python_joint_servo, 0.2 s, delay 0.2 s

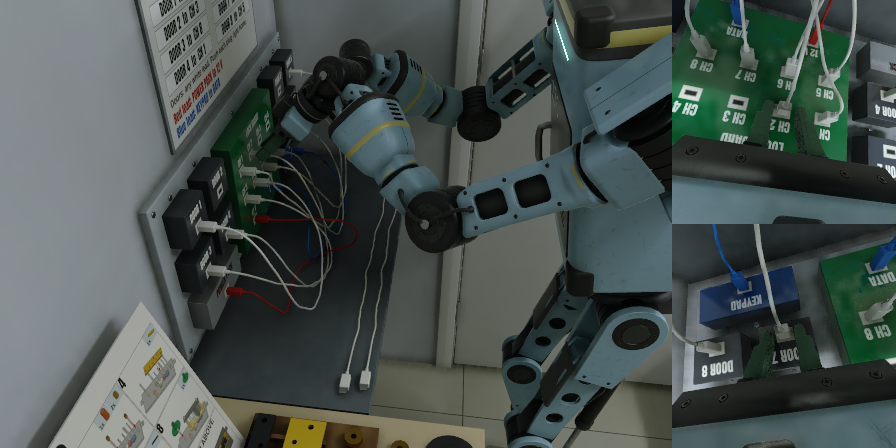R joints 39 15 -14 97 11 -81 16, 607 -256 996, 70 0 -71, 1 100 1, 27. L joints 55 -12 -37 80 -8 -89 38, 601 -27 1058, 71 0 -70, 1 100 0, 27. Torso joints 517. Base. Camera 264 961 1630, 17 -79 -59, -98 -17 -5
right.servo_j([0.681, 0.256, -0.241, 1.695, 0.188, -1.405, 0.278])
right.gripper.move(0.027)
left.servo_j([0.967, -0.208, -0.643, 1.392, -0.138, -1.551, 0.658])
left.gripper.move(0.027)
torso.move(0.517)
base.move(0.000, 0.000, 0.000)

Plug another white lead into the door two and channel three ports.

right.servo_j([0.557, 0.274, -0.218, 1.927, 0.091, -1.536, 0.388])
left.servo_j([0.846, -0.182, -0.704, 1.686, -0.212, -1.746, 0.676])
